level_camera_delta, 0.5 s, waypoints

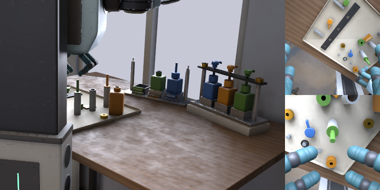R -209 330 1327, 0 100 0, 97 0 -22, 33, tips 19 -24 109, 19 25 110, -19 24 109, -19 -24 109. L -360 116 1524, 0 100 0, 100 0 -9, 112, tips 19 66 131, 19 -66 131, -19 -66 131, -19 66 131. Base. Camera 478, 2 28 96, 100 -6 0

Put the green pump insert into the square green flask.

R500532500500500500489t500506499i500494498m500494498r500506498 L500500500 B500500500
